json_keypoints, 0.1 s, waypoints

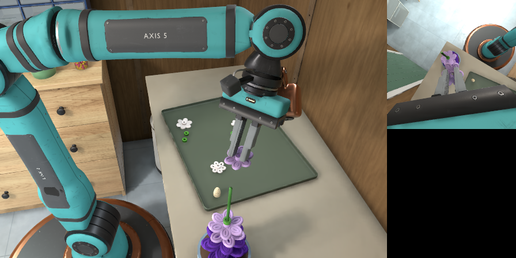R 377 -275 315, -35 -24 -91, -55 84 -1, 14. Camera 129 -660 785, 28 68 -67, 93 -38 -1
{"arm": {"points": [417.9, -246.6, 424.1, 385.8, -288.8, 315.2, 367.3, -260.8, 314.9]}}

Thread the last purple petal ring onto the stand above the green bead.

{"arm": {"points": [403.9, -263.1, 434.2, 371.5, -305.9, 325.6, 353.2, -278.3, 325.2]}}
